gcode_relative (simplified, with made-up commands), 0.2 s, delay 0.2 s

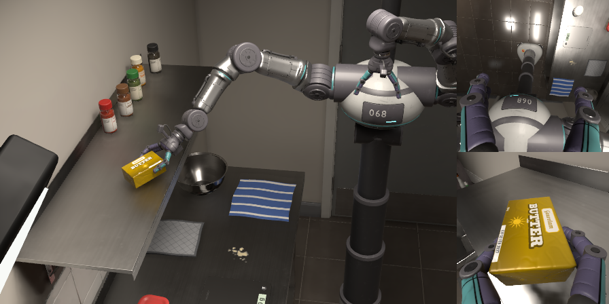R 360 -607 1416, 69 -60 -41, -66 -75 0, 56, tips 0 -35 96, 8 32 97, -8 33 97. L 275 -29 1620, 0 0 -100, 0 -100 0, 83, tips 0 50 96, 8 -49 97, -8 -49 97. Camera 1576 -102 2353, -80 -19 -58, -19 98 -5

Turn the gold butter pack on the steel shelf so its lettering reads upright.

T1 G91 G1 X6.6 Y-3.1 Z-3.8 A0.2 B0.1 C6.7 S41.3
